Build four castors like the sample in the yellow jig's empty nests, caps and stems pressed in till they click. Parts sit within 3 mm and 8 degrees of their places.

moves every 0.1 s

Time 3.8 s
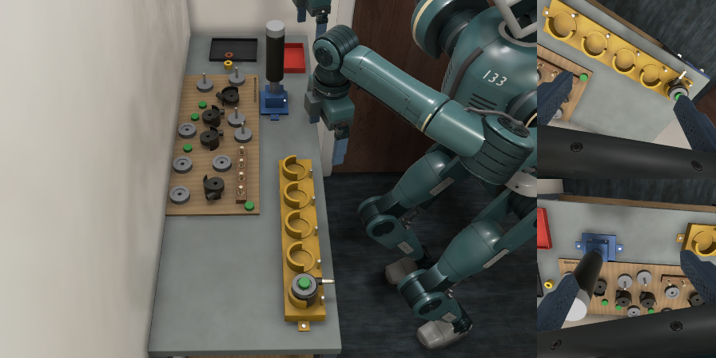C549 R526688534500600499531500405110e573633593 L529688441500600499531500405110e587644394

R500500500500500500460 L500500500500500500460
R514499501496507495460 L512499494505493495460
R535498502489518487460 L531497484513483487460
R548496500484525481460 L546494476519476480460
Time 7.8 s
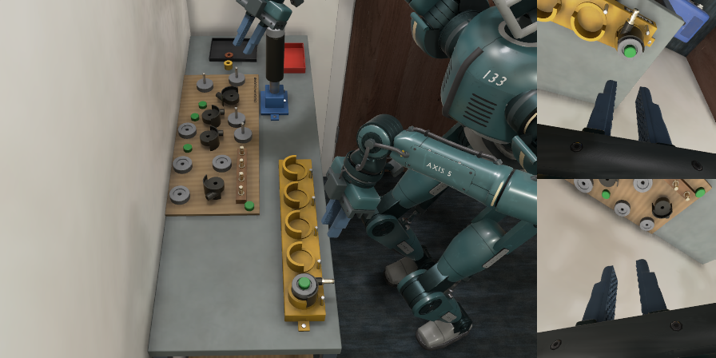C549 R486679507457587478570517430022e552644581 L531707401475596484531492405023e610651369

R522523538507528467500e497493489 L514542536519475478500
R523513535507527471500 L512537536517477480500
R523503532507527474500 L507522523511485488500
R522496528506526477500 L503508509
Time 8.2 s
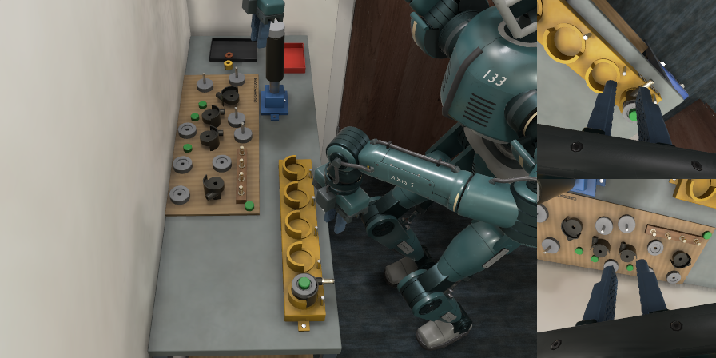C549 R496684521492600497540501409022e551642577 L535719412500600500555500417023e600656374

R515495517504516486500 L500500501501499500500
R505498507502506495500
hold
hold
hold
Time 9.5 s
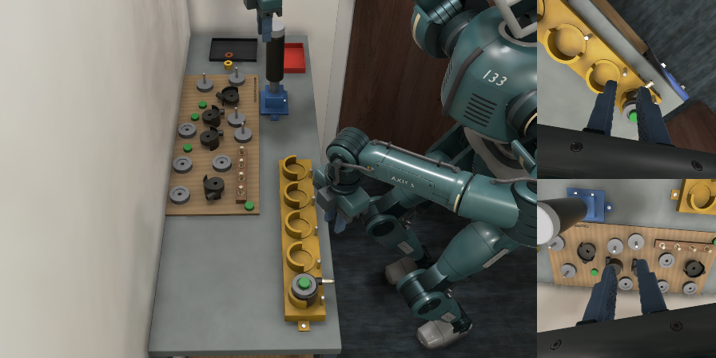C549 R498683524500600500532500405022e558628570 L535719412500600500555500417023e600656374

hold
R500500501
hold
hold
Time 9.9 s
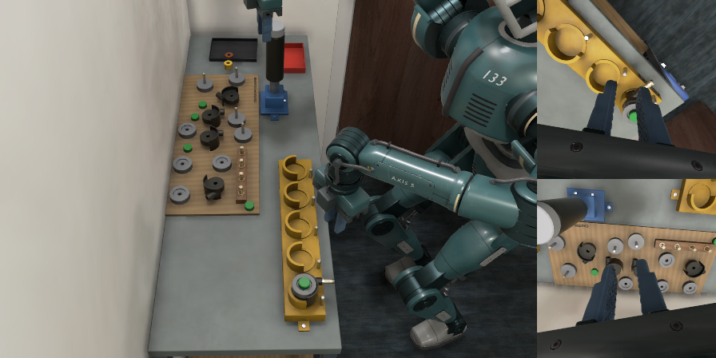C549 R498683524500600500532500405022e558628570 L535719412500600500555500417023e600656374

B501500498
B508498489
B519496472
B531492454
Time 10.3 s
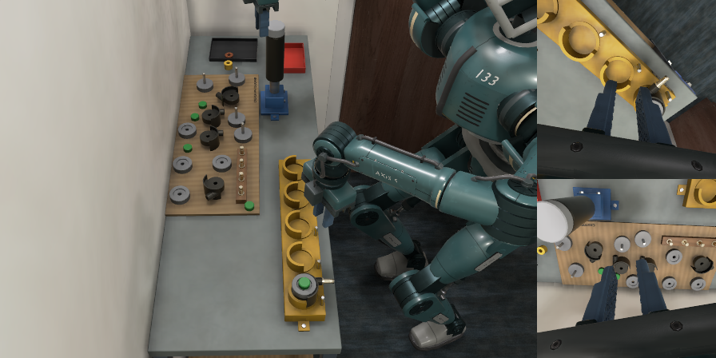C549 R496682530499600500527501404022e557628572 L526719417499600500551500414023e592656375

B539490441
B543488435
B542489437
B537490445
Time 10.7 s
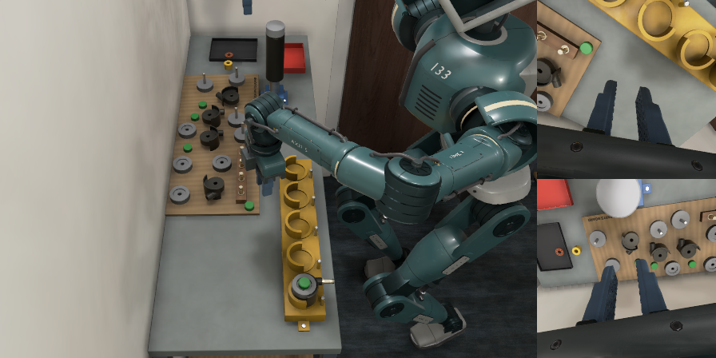C549 R486683556500600500509500400022e556628585 L496719439500600500534500406023e555656384

B528493458
B516496476
R502499499500500500500
hold
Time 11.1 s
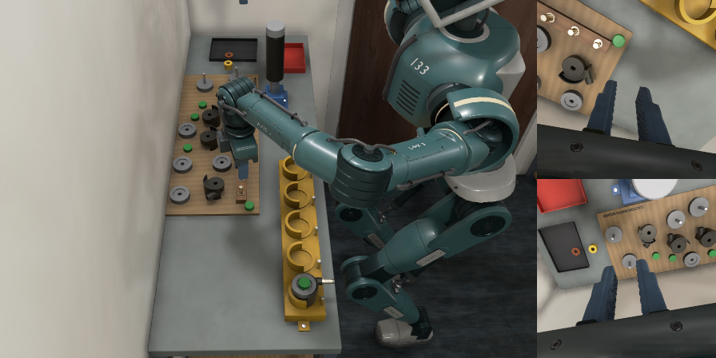C549 R485683564500600500502500400022e555628591 L487719447500600500528500404023e537656391

hold
hold
hold
hold
R494511501e493510505 L498505517501505502500
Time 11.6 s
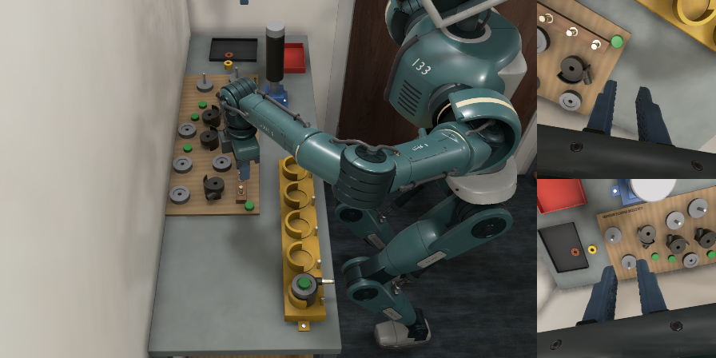C549 R485683564500600500503500400022e555628591 L488719447500600500528500404023e538656391

R488523502e485521509 L496510536502510504500
R480537504e478531511 L494515554502514505500
R476543504e475536509 L493516562502516507500
R474547504e474539506 L494517566502517508500
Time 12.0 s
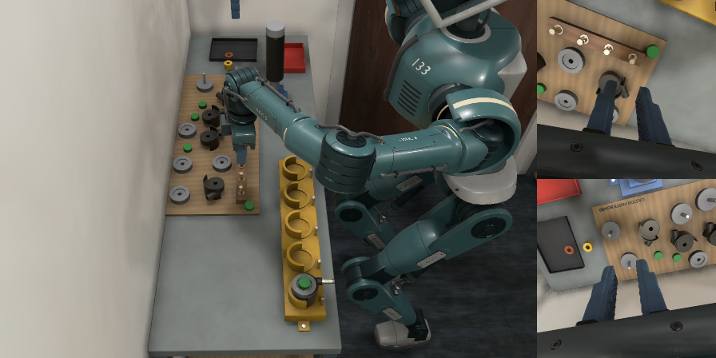C549 R478696565500600500503500400022e547639594 L485724466493600503510504401023e531658402

R474548505e475541504 L494518567502517508500
R474549505e476538499 L493518568502518508500
R474548505e478531492 L492518567502518509500
R474548504e479527487 L493518567501517509500
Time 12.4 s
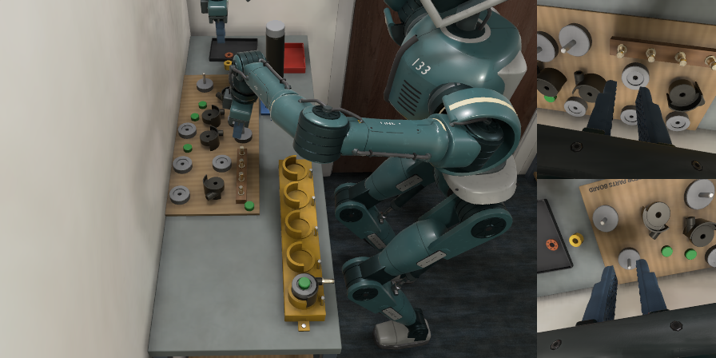C549 R467716567501600500502500400022e537655593 L482732495483598509484506401023e523663423

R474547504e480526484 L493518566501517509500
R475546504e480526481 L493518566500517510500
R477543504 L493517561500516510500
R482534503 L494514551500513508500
